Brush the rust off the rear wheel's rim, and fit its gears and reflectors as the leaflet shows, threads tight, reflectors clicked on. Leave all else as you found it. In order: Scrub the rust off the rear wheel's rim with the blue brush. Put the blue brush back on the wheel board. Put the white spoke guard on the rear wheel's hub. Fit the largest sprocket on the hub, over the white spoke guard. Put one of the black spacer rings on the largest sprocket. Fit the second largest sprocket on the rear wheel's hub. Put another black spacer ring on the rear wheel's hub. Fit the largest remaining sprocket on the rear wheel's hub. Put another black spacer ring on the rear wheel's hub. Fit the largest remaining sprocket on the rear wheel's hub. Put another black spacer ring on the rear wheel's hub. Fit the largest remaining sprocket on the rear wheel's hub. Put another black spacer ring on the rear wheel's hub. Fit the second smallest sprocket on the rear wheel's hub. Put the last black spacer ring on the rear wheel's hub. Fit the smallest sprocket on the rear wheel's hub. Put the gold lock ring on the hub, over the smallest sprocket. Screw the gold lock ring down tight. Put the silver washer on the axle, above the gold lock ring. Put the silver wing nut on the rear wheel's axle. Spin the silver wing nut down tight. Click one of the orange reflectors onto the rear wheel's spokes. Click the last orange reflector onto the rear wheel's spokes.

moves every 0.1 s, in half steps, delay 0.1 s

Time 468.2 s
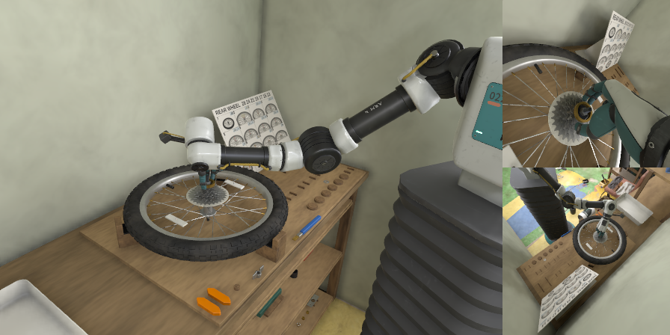C527 R473633492501600500501500600049t515515624i524579625m507578625r490540566l479540559e555596468

R504496498500396500500
R502496498500394500500
R502496498498394500500
R502496498498396500500
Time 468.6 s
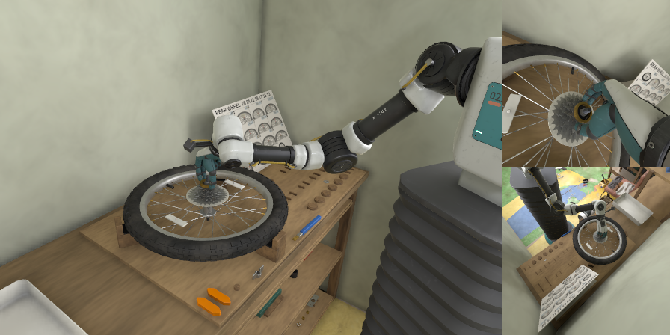C527 R473633492501600501432500573049t515515624i523579625m507578625r490540566l479539560e570599489

R502496498498396500500
R502496496496396500500
R502494498496406502500
R500494500498418502500
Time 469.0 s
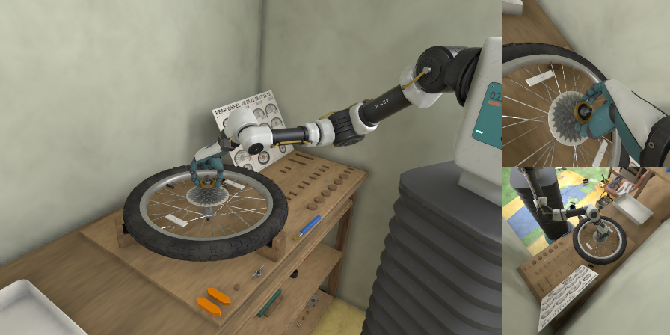C527 R474633491501600501400501507049t515515624i523579625m507578625r490540566l479539560e577584510

R498494500498426500500
R498494500498430500500
R498494502498432500500
R500496502498432500500
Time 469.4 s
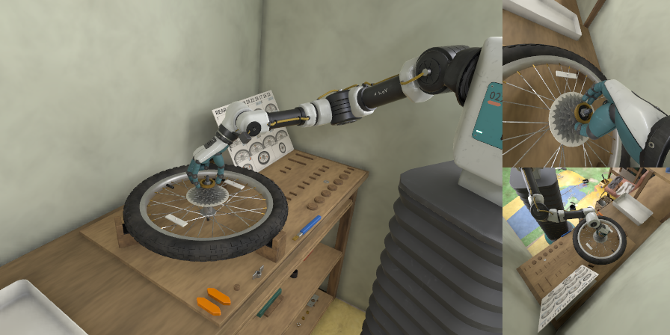C527 R473633491500600501411501454049t515515624i523579625m507578625r490540566l479539560e573576514

R500494500498430500500
R502494500500428500500
R502496498500426500500
R502496498500428500500
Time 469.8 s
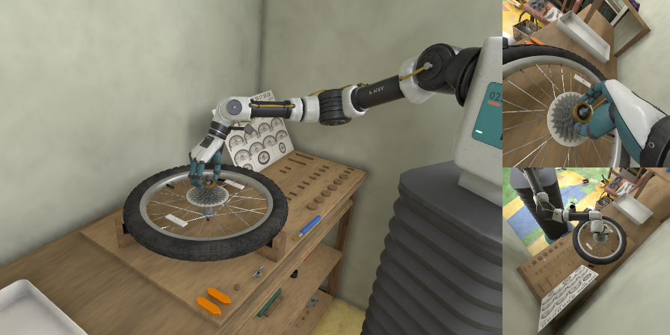C527 R473633492500600500445500416049t515515624i523579625m507578625r490540566l479539560e562578504

R502496498500434500500
R504496496500452500500
hold
hold
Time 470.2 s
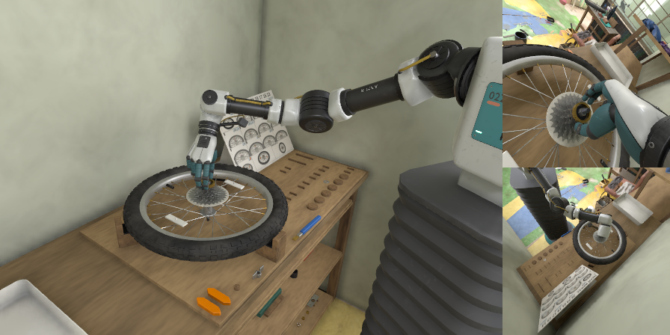C527 R473633491500600499483499402049t515515624i523579625m507578625r490540566l479539560e549575493

Ri500498500m500498500
Ri500495500m500495500
hold
Ri500495500m500496500
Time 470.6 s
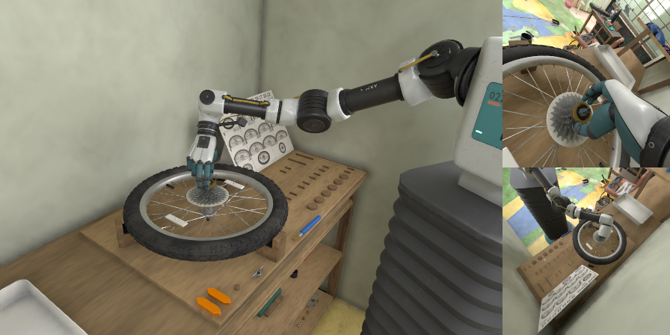C527 R473633492500600500483500402046t515515624i523576625m507575625r490540566l479539560e549575493

Ri500495500m500496500
Rt500506500i500498500m500499500
Rt501513499i500496499m500496499r500500497l500501498
Rt501520497i499492498m499493498l501500497
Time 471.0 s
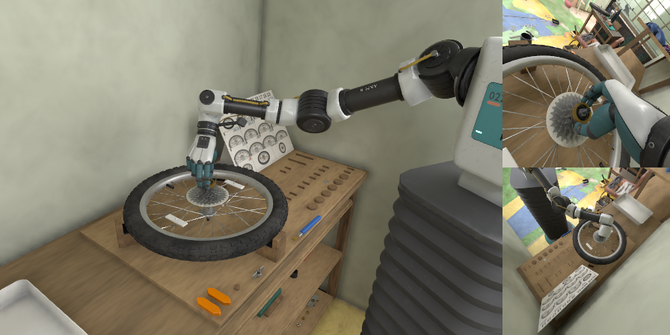C527 R473633491500600500483500402041t515517624i524572626m507572625r490540566l479539559e549575492

Rt501520496i499490498m499491497l501501497
R504496498500518500500t501521495i499487497m500488496r500500497l501501498
R504496498500542500500l500500498
R504494498500560502500t502521495m500489497r500500497l500500498
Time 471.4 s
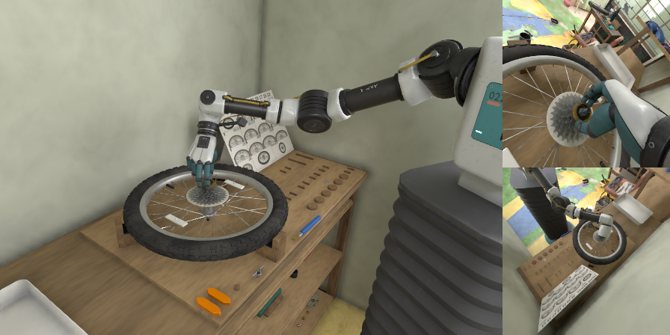C527 R473633492500600500474500403037t515519624i524571625m506571625r490540562l479540556e555577498

R504494498500572502500r500500497l500500498
R504496498500576500500
R504496498500574500500r500501497l500501498
R504496496500570500500
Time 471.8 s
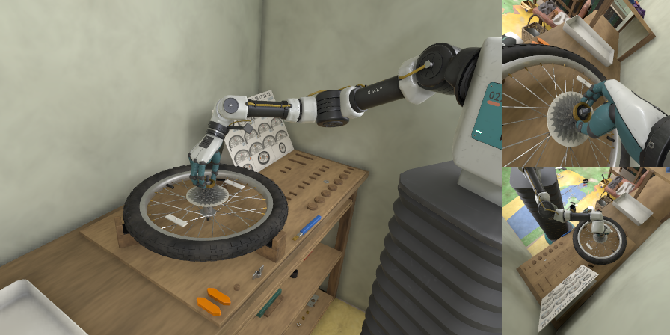C527 R473633492501600501430501429037t514519624i525571625m506571625r491540559l479540554e569576511

R504496496500570502500
R502496496500570502500t505521495r499501499l500501498
R502496496500570500500
R502496496500574500500
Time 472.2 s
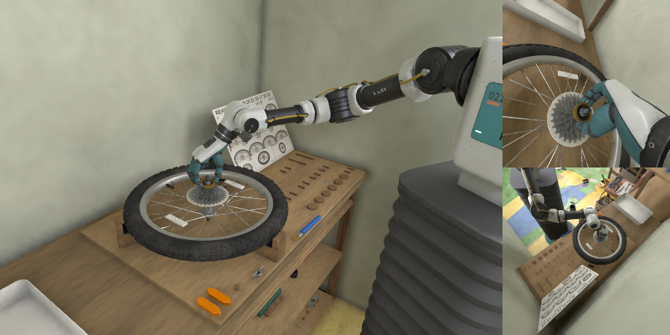C527 R473633492500600500404500471037t513519624i525571625m506571625r490542557l478541552e576579513

R502496496500584500500t506521495r500501499
R502496496500594500500
R502496496502602500500
R502496496502604500500
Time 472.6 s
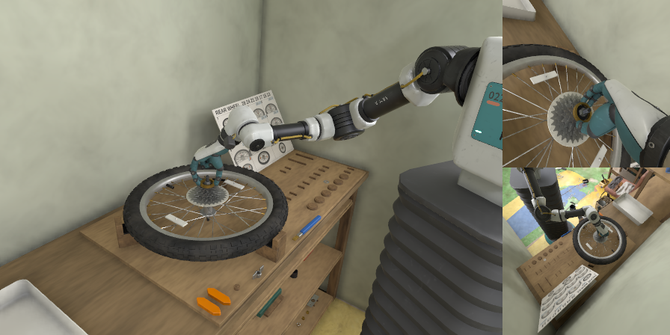C527 R473633492500600499405500533037t515520624i525571625m506571625r490542556l478542551e575593500

R500496494502604500500
R500496494500604500500
R500496496500604498500
R500496496500604498500
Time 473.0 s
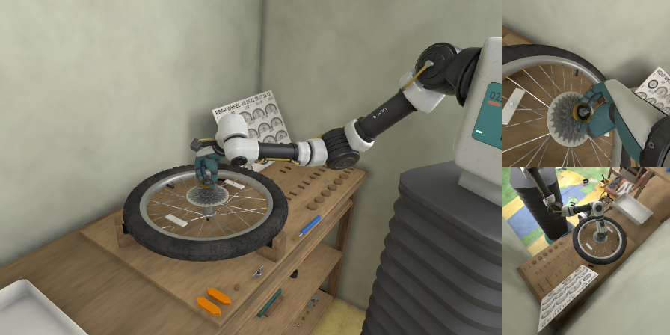C527 R473633492499600499454500589037t515520624i525571625m506571625r490543556l478542551e563599477

R500496494502600498500
R500496496502596498500
R500494496500588498500
R498496496500576500500
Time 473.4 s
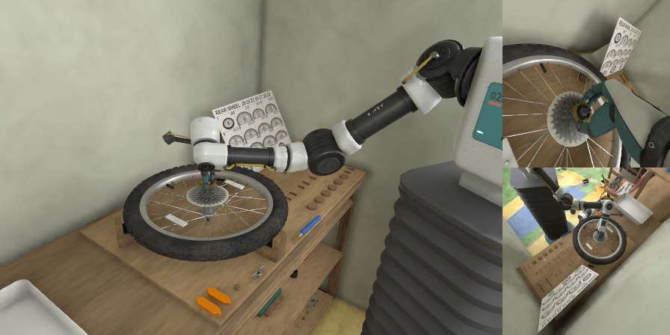C527 R473633492500600500523500597037t515519624i525571625m506571625r490543556l478542551e547589462

R498496496500556500500
R500494496500530500500
hold
hold
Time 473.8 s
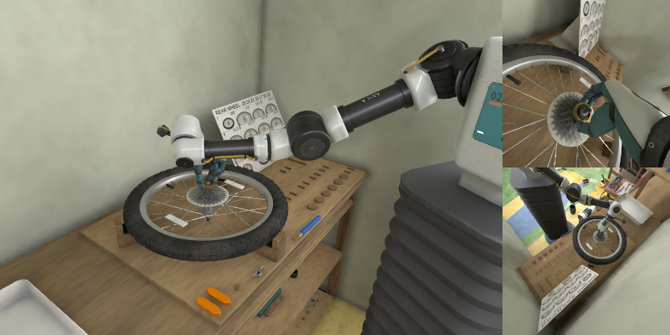C527 R473633492500600500554500584037t514519624i525571625m506571625r490543556l478542551e539579457

Rt506518496i498490498m500490497
Rt502508499i499496499m500496499
Rt500499500i500501500m500501500
Rt500497500i500503500m500503500
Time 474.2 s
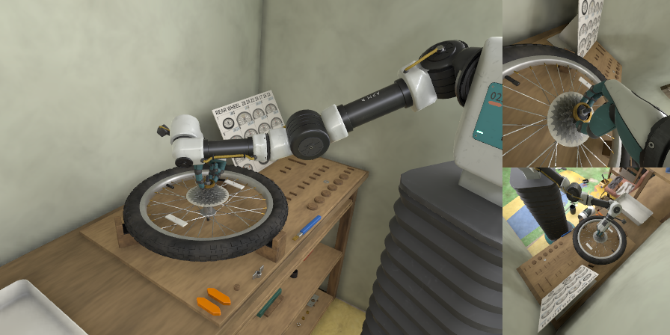C527 R473633492500600500554500584038t514519624i524572625m506572625r490543556l478542551e539579457

Rt500495500i500504500m500504500
Rt501495500i500506500m500506500r500500503l500499503
Rt501498500m501505500r500499504
Rm501503500r500497504l501498506
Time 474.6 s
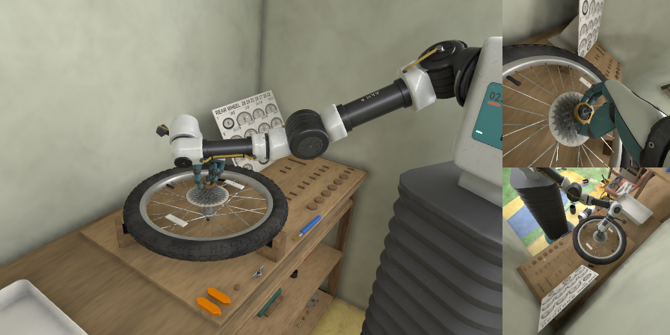C527 R473634492500600500554500584049t514514624i524577625m506578625r490542558l478541552e539579457

R506496498500498500500m501500500r500498505l500499504
R504496498500480500500i499500500m500499500r500500504l500500503
R504496498500456500500r500500504l500500502
R506496498500434500500
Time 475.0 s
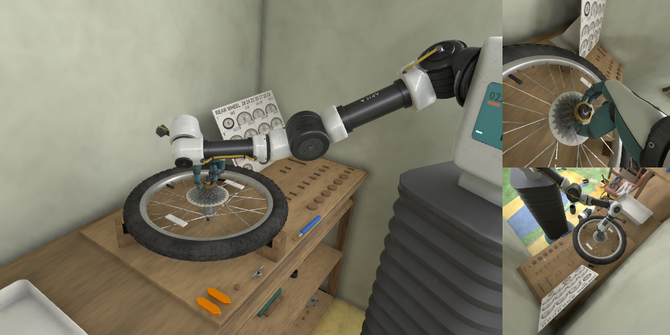C527 R473633492500600500545500589050t515514624i524579625m507579625r490540563l478540557e543585459

R504496500500418500500r500500502
R504496500500408500500l500500501
R502496498500402502500r500500501
R502496496500400502500
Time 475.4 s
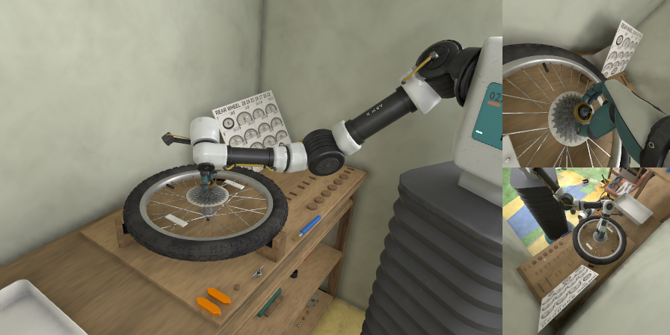C527 R473633492501600500486500599049t515514624i523579625m506579625r490540565l478540558e559598472

R502496498500398500500
R502496498500398500500l501499501
R502496498498398502500
R502494498498398500500
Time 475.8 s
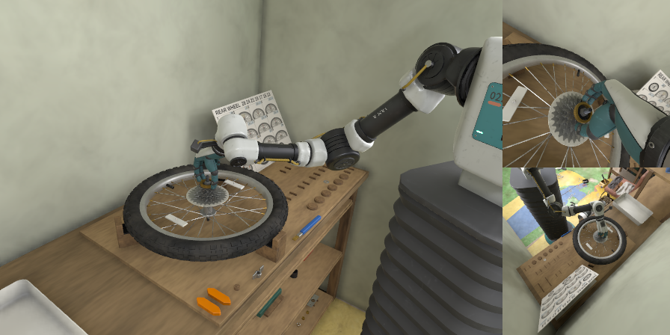C527 R473634492501600501422500563049t515514624i523579625m506579625r490540566l479539559e573597493

R502494498498396500500
R502496498498402500500
R502496498496414500500
R500494500496426500500
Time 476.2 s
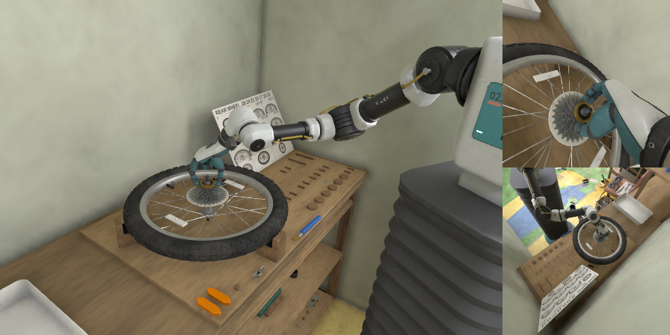C527 R474634491501600501400501495049t515514624i523579625m506579625r490540566l479539560e576582512

R498494502498432502500
R498494502498432502500
R500494502498432500500
R500494500500432500500
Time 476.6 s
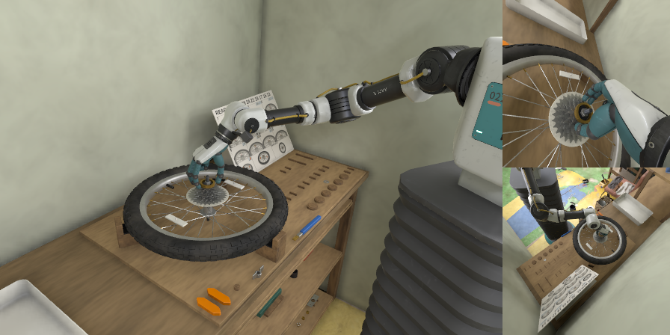C527 R473633492500600501416500446049t515514624i523579625m506579625r490540566l479539560e571576513

R500496498500428500500
R500496498500424500500
R502496498500426500500
R502496498500432500500
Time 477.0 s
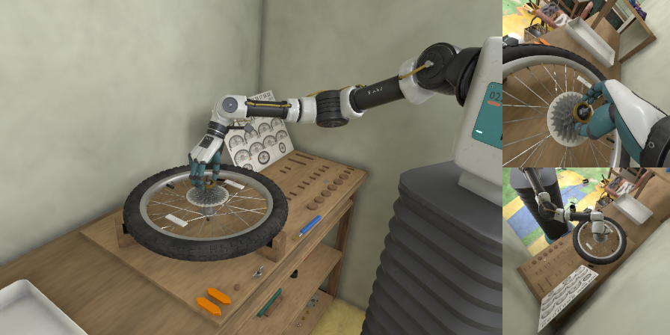C527 R473633492500600500454500411049t515514624i523579625m506579625r490540566l479539560e559578501

R504496496500448500500
R506496496500472500500
hold
Rt500501500
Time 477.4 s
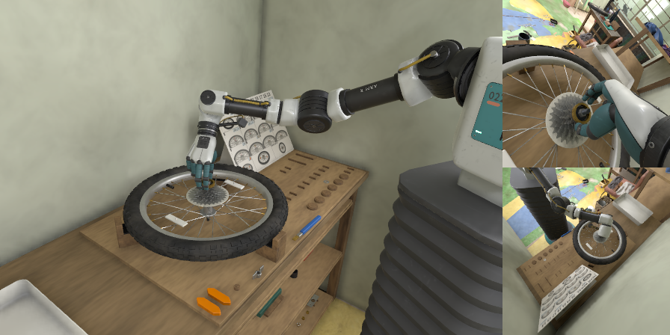C527 R473634491500600499483499402049t515514624i523579625m506579625r490540566l479539560e550575493

R506494500502500500500t500505500i500495500m500495500
hold
Rt500505500i500495500m500495500
Rt500499500i500495500m500495500
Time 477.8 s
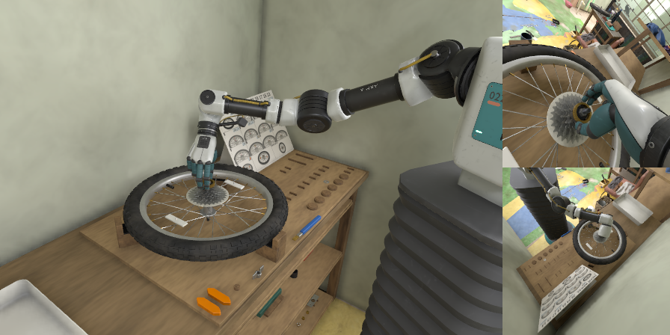C527 R473633492500600500483500401042t515517624i523575625m506574625r490540566l479539560e550575493

Rt500501500i501500500m500499500
Rt501509499i500497500m500497499r500500499l500500499
Rt501519497i499494499m500494498r500500497l500500497
Rt502522495i499491498m500491497l501500497
R504496498500512500500i499491498r500500497
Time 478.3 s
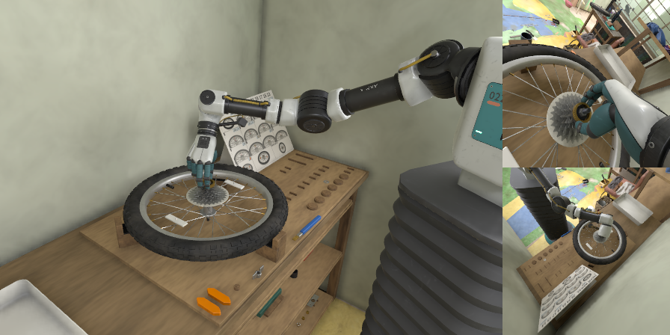C527 R473633492500600500483500401038t515519624i524572625m506572625r490540564l479539558e550575493

R504496498500536500500t502522495i499488498m499489497r500500497l501501497
R504496498500556500500
R504496498500568500500r500500497
R504496498500574500500r500500497l500500498
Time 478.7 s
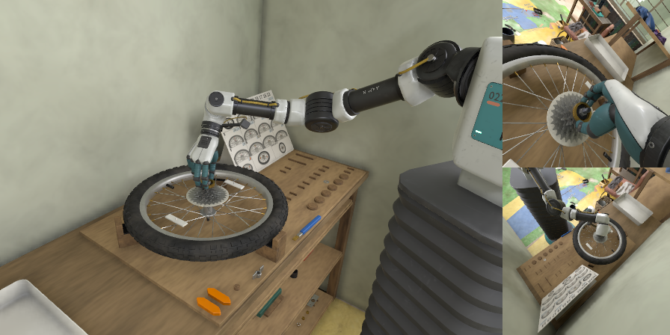C527 R473633492500600500456501410037t514519624i524572626m506571625r490540561l479540555e562578504

R504496498500576500500
R504496496500572502500r500501497l500500498
R502498496500570502500
R502496496500570500500
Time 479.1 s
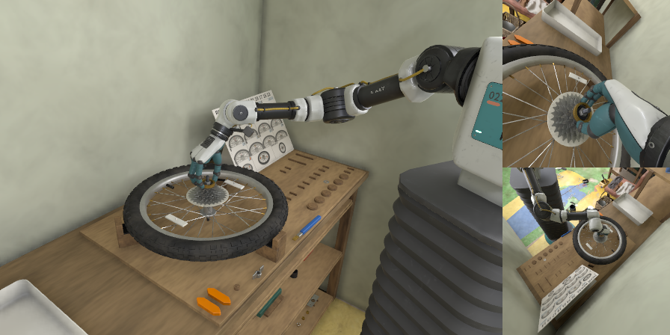C527 R473633492500600500416500445037t513520624i524571626m506571625r491540558l479540552e573576514

R502496496500570500500t505522495i499490497r499501499l500501499
R502498496500570500500
R502498496502578500500
R502496496502592500500t507522495r500502499l500501499
